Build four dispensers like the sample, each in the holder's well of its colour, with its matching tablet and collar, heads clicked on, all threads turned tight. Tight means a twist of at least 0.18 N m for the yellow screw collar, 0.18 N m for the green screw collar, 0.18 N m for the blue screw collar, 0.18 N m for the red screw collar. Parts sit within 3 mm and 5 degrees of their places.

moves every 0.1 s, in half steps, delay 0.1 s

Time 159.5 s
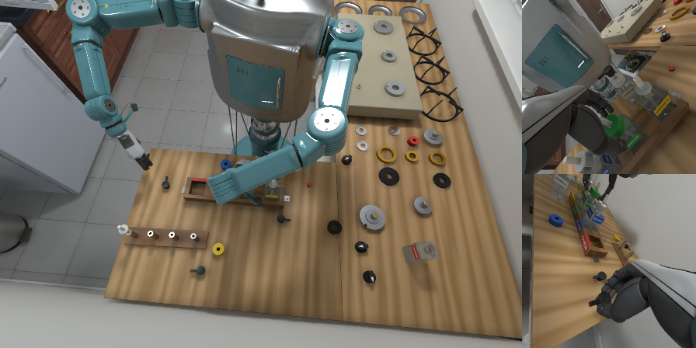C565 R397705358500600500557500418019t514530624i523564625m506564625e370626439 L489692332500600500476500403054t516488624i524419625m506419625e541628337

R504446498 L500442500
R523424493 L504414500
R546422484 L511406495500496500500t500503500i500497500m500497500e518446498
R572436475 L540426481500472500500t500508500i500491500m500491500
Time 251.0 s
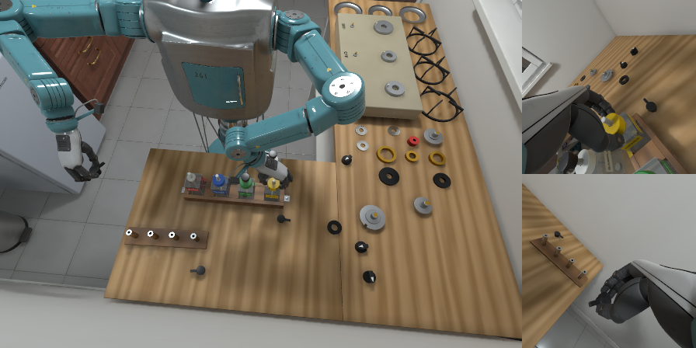C565 R380667330500600500499500400019t515529624i524563625m506564625e334611412 L512690330500600500401500511036t515479624i524428625m507428625e549616352

Lt502480495i499508498m500506497
Lt502476493i499511497m499510496
hold
Lt502477493i499514497m500512496
L500500500500506500500t502478494m500512497
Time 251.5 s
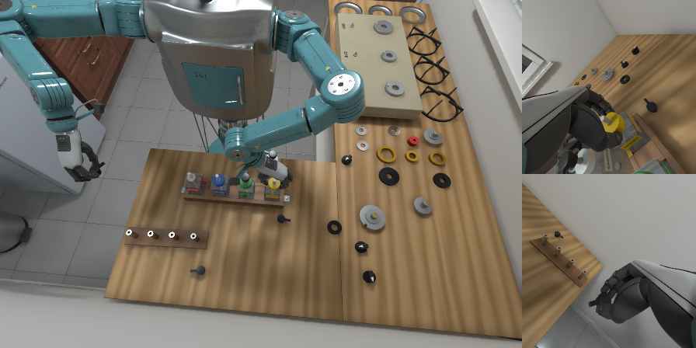C565 R380667330500600500499500400019t515529624i524563625m506564625e334611412 L511690330500600500400500509032t515475623i524428625m506428624e548615352

L500500500500530500500
L500500500500560500500t502477493i498513497m500511497
L502500500500586500500e539480520
L502500500500604500500
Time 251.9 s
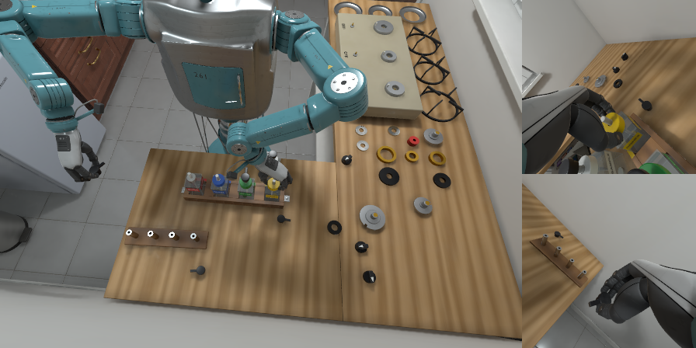C565 R380667330500600500499500400019t515529624i524563625m506564625e334611412 L511690330500600500405500532032t515475624i524429625m506429625e551614353

L500500500500610500500
L498502500500612500500e595520555
L500502500500612500500e609532572
L502500502500612502500e607540588
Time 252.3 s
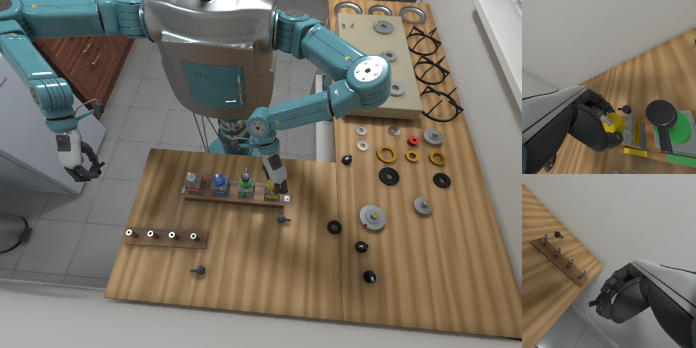C565 R380667330500600500499500400019t515529624i524563625m506564625e334610412 L511691330500600500457500590032t515475624i524429625m506429625e567613362

L500500500500610502500
L502500500498604500500
L502500500498590500500
L500500498500574502500e517488524
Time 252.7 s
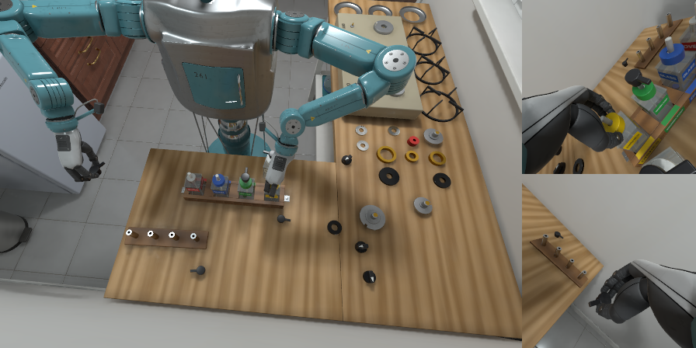C565 R380666330500600500499500400019t515529624i524563625m506564625e334611412 L511691330501600500537500593032t515475624i524429625m506429625e585618379

L500500498502568502500
L502500498500564500500
L502500498498560500500e499508494
L500500498500560500500e500534496
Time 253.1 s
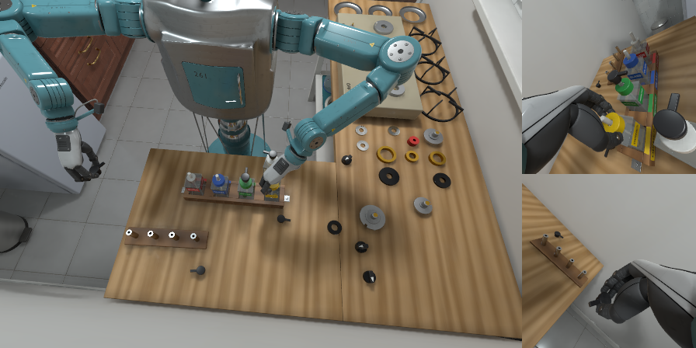C565 R380667330500600500499500400019t515529624i524563625m506564625e334611412 L512691330500600500578500562032t515476624i524429625m506429625e586615382

L500500500500562500500e494540487
L500500502500572500500e485542476
L498502502500588500500
L498502500500600500500
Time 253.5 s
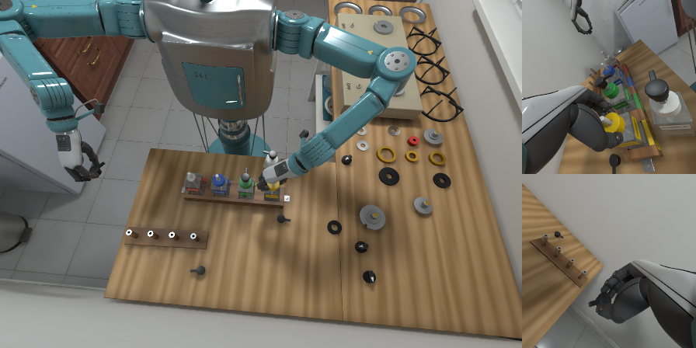C565 R380667330500600500499500400019t515529624i524563625m506564625e334611412 L512691330500600500598500519032t515476624i524429625m506429625e585623379

L498500500498608500500
L498500500498612500500
L500500500500612500500e422506433
L500500500500612498500
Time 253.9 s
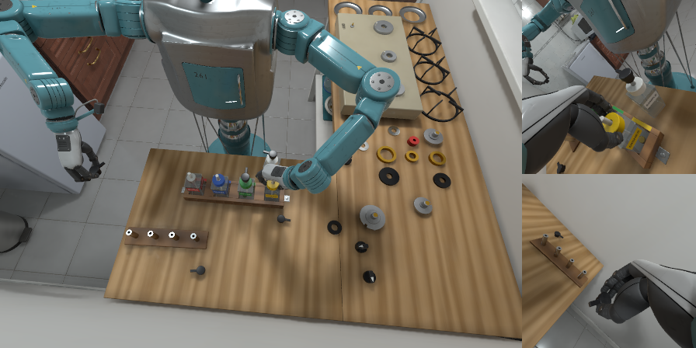C565 R380667330500600500499500400019t515529624i524563625m506564625e334611412 L512691330499600499589500453032t515476624i524429625m506429625e574627366

L500500500498614498500e417490447
L500502502498604498500
L500500500500586498500e444490472
L502500500500558498500t501488498i499506499m500505499
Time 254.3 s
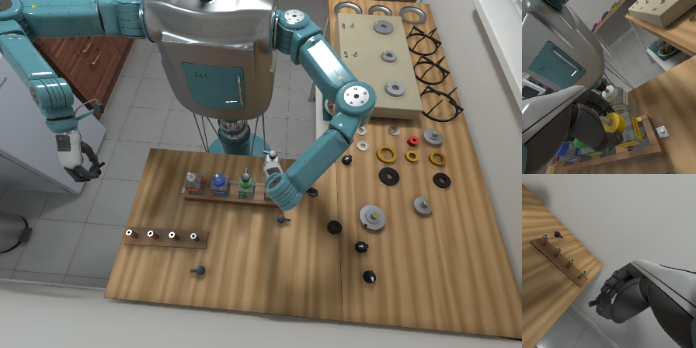C565 R380666330500600500499500400019t515529624i524563625m506564625e334611412 L511691330498600500517500401032t515475624i524429625m506429625e558627355

L502500500500530498500t501500500i500501500m500501500
L502500500498512498500t500501500i500499500m500499500
L502500500498506498500t500501500i500498500m500498500
Lt499501500i500498500m500497500
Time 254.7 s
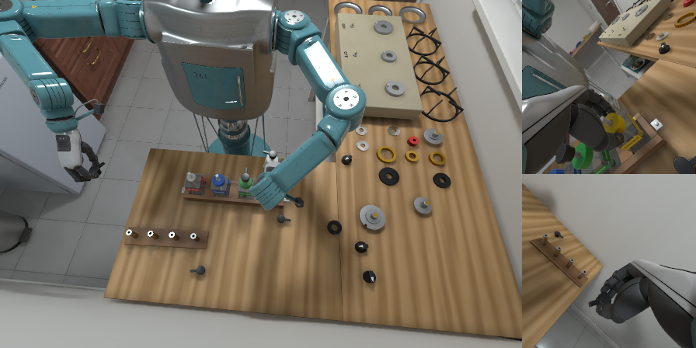C565 R380667330500600500499500400019t515529624i524563625m506564625e334611412 L511691330499600500488500401035t516478624i524428625m506428625e553626353

Lt499502500i500497500m500497500
Lt500509500i500492500m500492500
Lt500509500i500493500m500494500
Lm500496500
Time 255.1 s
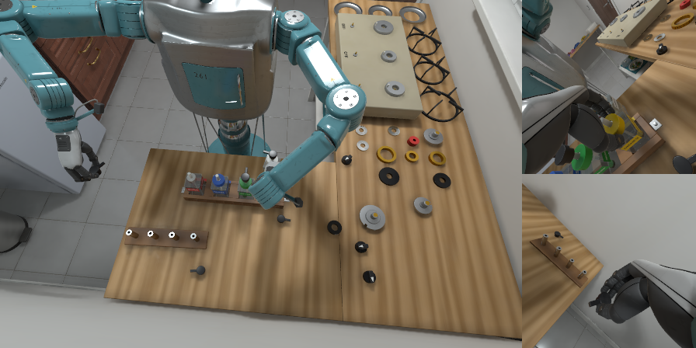C565 R380667330500600500499500400019t515529624i524563625m506564625e334611412 L512691330500600500487500401043t515481624i524423625m506423625e553626353

hold
L500500500500486500500
L500500500500460500500e519502508
L500502500500430500500
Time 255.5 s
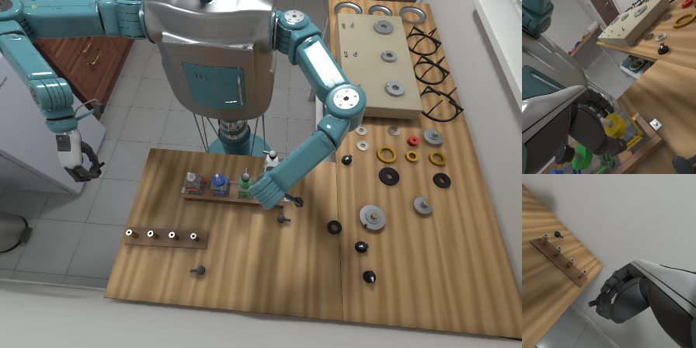C565 R380667330500600500499500400019t515529624i524563625m506564625e334611412 L511691330500600500491500400054t515488624i524419625m506419625e553626353

L500500500500406500500e556500528
L502500500500394502500
L502500500500392502500
L500500502500390502500e580496561
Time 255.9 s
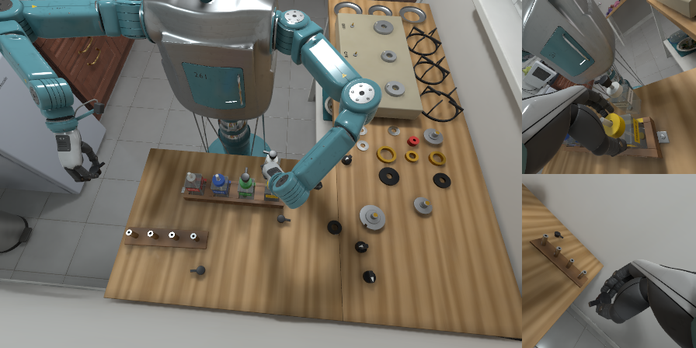C565 R380667330500600500499500400019t515529624i524563625m506564625e334611412 L511691330500600499553499415054t515488624i524419625m506419625e565626359

L500500500500390502500
L500500500500392502500
L502500500500396500500e558486566
L502500502500404500500
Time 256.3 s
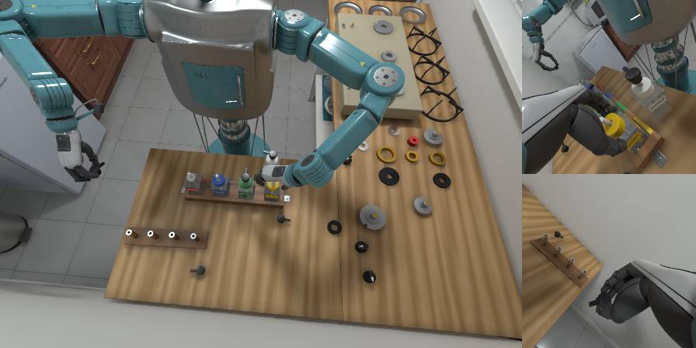C565 R380667330500600500499500400019t515529624i524563625m506564625e334611412 L511691330500600499598500480054t515488624i524419625m506419625e580626373

L498498502500418502500
L498498502500428502500
L500500502500430502500
L500502500500430502500
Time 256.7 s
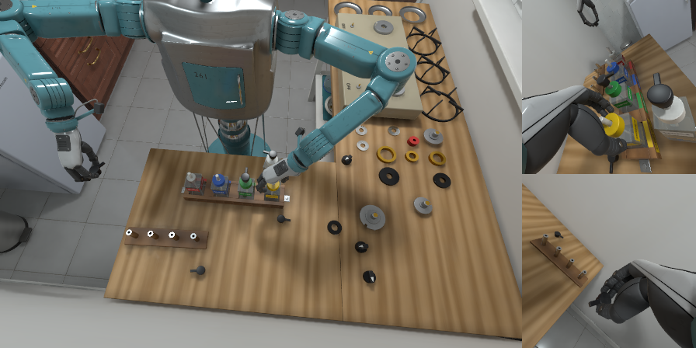C565 R380667330500600500499500400019t515529624i524563625m506564625e334611412 L512691330501600499591500543054t515488624i524419625m506419625e587623382

L500500500500432500500
L500500498500430500500
L500500498500420500500
L498500498500410500500e473504457
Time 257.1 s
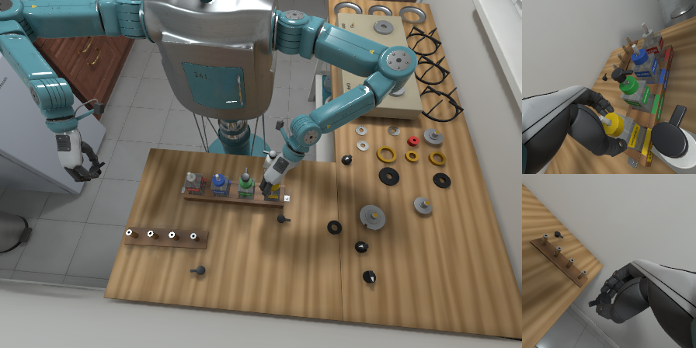C565 R380667330500600500499500400019t515529624i524563625m506564625e334611412 L512691330500600500558500582054t515488624i524419625m506419625e588624383

L498498496500400500500
L500498496500392500500
L500500498500390500500e420510419
L500502500500390500500
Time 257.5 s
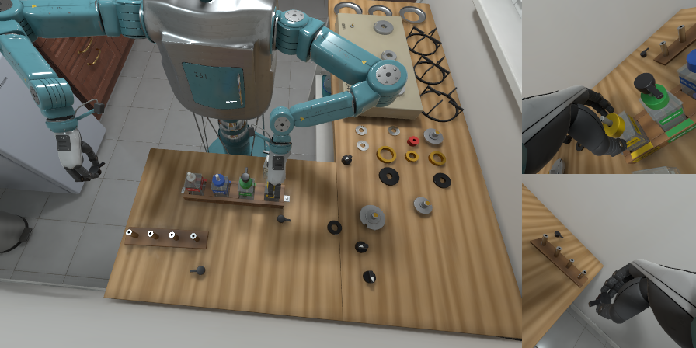C565 R380667330500600500499500400019t515529624i524563625m506564625e334611412 L511691330500600500499500600054t515488624i524419625m506419625e579626371

L500502500500388498500e409504432
L500502502502388498500t500498500i500501500e411476442
L498498500502400498500t500497500e416456456
L500498500502418498500t500490499i499504500m500504499e436454471
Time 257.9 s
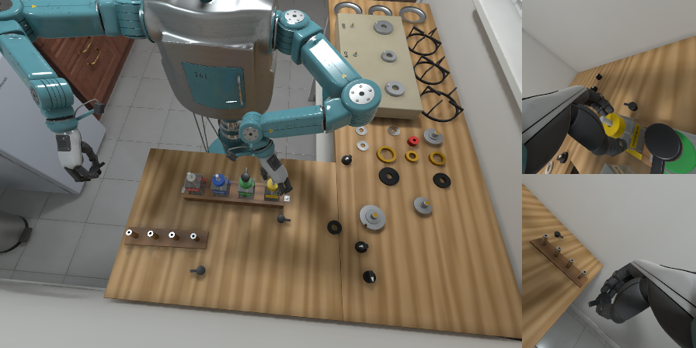C565 R380666330500600500499500400019t515529624i524563625m506564625e334611412 L511691330499600500426500567054t515488624i524419625m506419625e560625357

L500500500500446500500t500497500i500503500m500503500e460468485
L500500500500474500500t500494500i500507500m500507500
L500500500500490500500t500491500i500511500m500511500
L500500500500494500500t500497500i500505500m500505500e494490499
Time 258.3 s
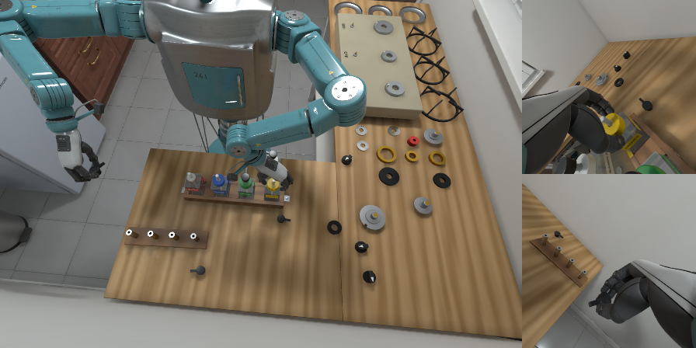C565 R380667330500600500499500400019t515529624i524563625m506564625e334611412 L511691330500600500402500520043t515481624i524423625m506423625e551619352

Lt501491498i499504499m500503499e492486499
Lt502481495i499507498m500506497
Lt502475493i499510498m500510497
Lt502477494i499511498m500510497
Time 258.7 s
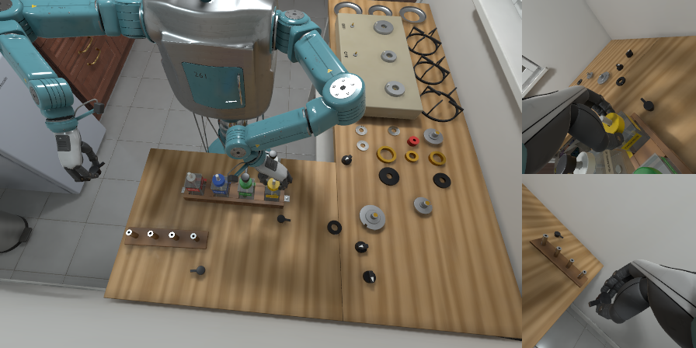C565 R380667330500600500499500400019t515529624i524563625m506564625e334611412 L511691330500600500402500518033t516476624i524428625m506428625e550617352

Lt501477493i499513497m500512496
hold
L502500500500518500500t502477493
L502500500500544500500i498513497
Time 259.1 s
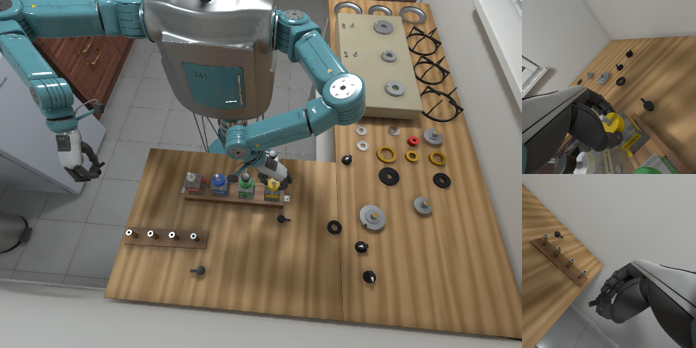C565 R380667330500600500499500400019t515529624i524563625m506564625e334611412 L511691330500600500402500518032t515475624i524429625m507428625e550617352

R500500500 L500500500500572500500
L500500500500594500500e551482526
L502502500500604500500
L500502502500608500500
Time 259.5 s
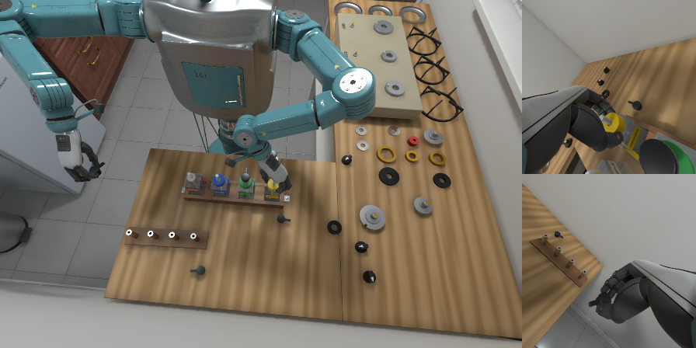C565 R380667330500600500499500400019t515529624i524563625m506564625e334611412 L511691330500600500422500563032t516475624i524429625m507428625e557615356

L500500502500610500500
L500502500500610500500e602528581
L500500500500606502500
L502500500500602502500
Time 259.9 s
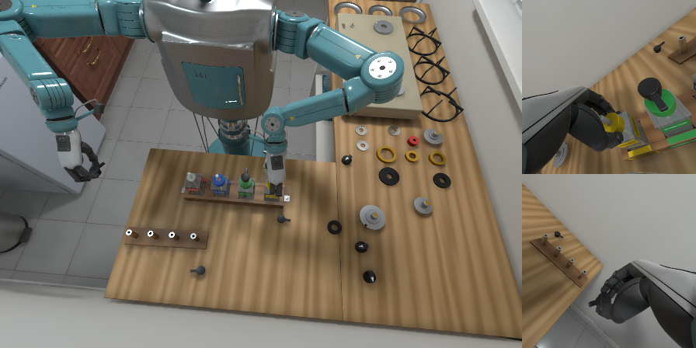C565 R380667330500600500499500400019t515529624i524563625m506564625e334611412 L511692330501600500493500600032t516476624i524429625m507428624e576616369

L502502498500594500500
L502500498500578502500
Re500502500 L500500500500568502500e508482513
L500500500500564500500
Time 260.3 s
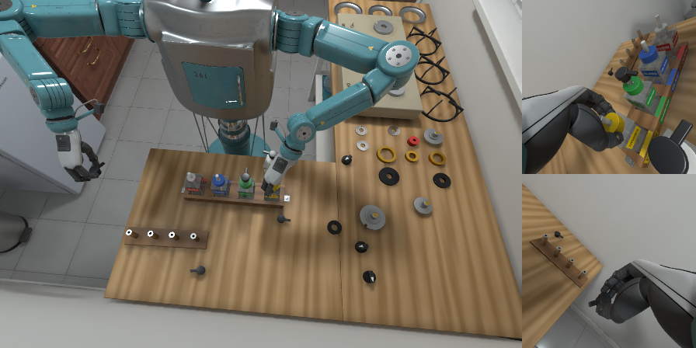C565 R380667330500600500499500400019t515529624i524563625m506564625e334611412 L511692330500600500558500582032t516476624i524429625m507428624e586617381

L502500498500562500500e495494495
L502502498498558500500e497514494
L500500498498558500500e497530492
L500500500500564498500e492540483
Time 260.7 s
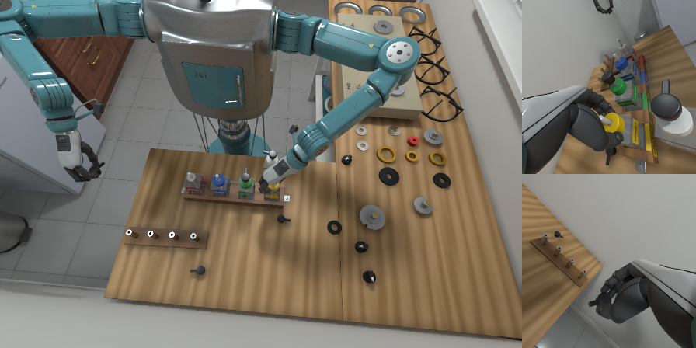C565 R380667330500600500499500400019t515529624i524563625m506564625e334611412 L512692330500600500588500548032t516476624i524429625m507428624e586616381

L500502500500578500500
L498500500500590500500
L498500500500600500500
L498500500500608500500
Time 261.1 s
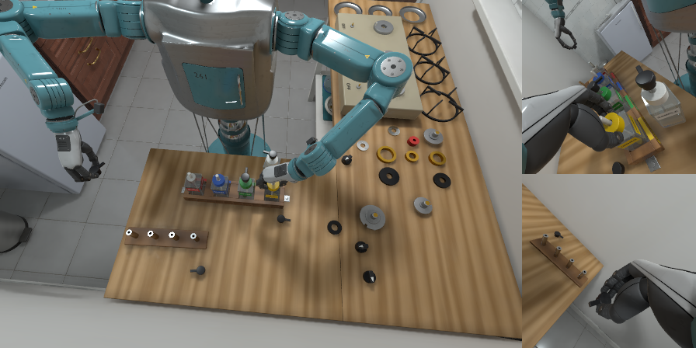C565 R380667330500600500499500400019t515529624i524563625m506564625e334611412 L512692330500600500600500503032t516476624i524429625m507428624e582623375

L498500500500610500500
L498500500500608500500e422504439
L500502500500594500500
L500502502498574498500
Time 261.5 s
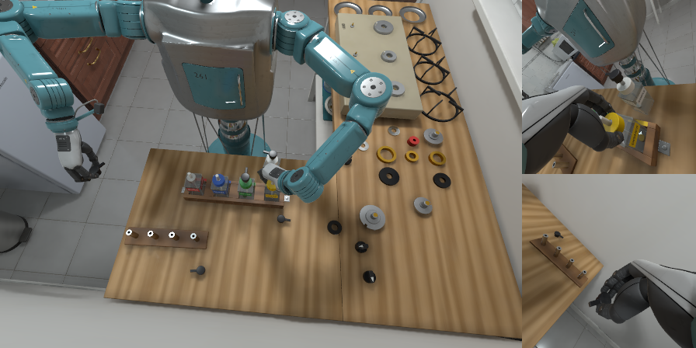C565 R380667330500600500499500400019t515529624i524563625m506564625e334611412 L511692330499600500572501431032t516476624i524429625m507429624e568626361

L500500502498544498500t497475493m499509498
L502500502500518498500t494475492
hold
Lt491475492
